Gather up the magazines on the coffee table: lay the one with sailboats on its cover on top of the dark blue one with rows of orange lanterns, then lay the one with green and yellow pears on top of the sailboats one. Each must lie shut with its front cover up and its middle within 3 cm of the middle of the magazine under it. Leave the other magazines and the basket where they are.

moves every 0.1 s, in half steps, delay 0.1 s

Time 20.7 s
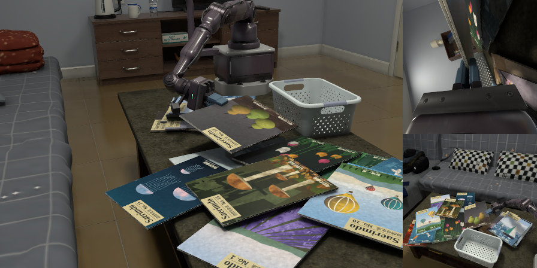C521 R511598569581526447482596519005e511539640

R469472605508506506500e508420517
R473470609508506506500e507424523
R478472613508506506500e506430525
R481472612508506506500
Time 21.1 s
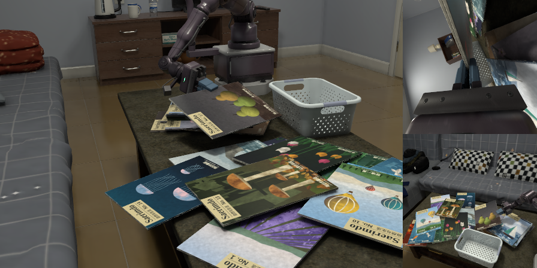C521 R505593591576534444478594527005e513521644

R483472611508506506500
R490472612509508504500
R494474612509508504500
R498480603508506506500e505462527
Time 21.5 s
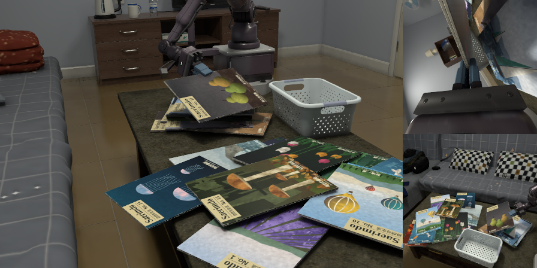C521 R501587616570541442476591535005e513508651

R502490589506504505500
R503510563504502502500
R498530541502502501500
R494548526
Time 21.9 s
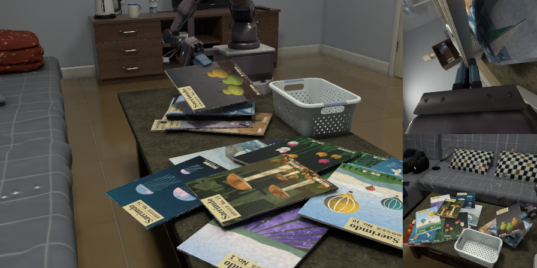C521 R501585635566547441474588540005e513502655

R492560518
R491564515
R491566515
R492558512e487546481
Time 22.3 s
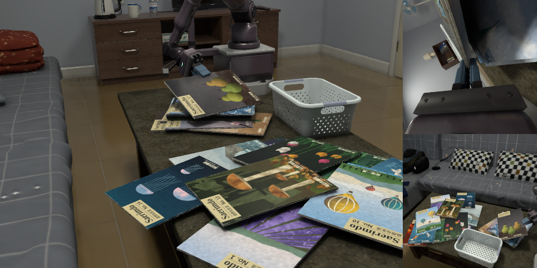C521 R500596640567544440475589538006e505512652

R496548509
R497536505
R499524502
R500514500
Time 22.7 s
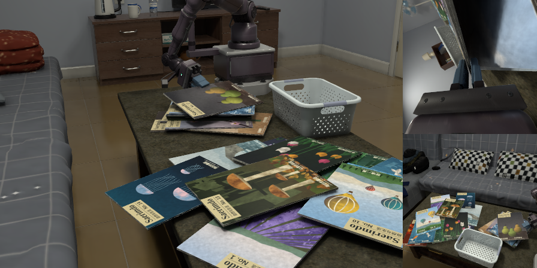C521 R498606642566544439475590537010e501521650

hold
R502506501
hold
R501506503509498504512
R497506505
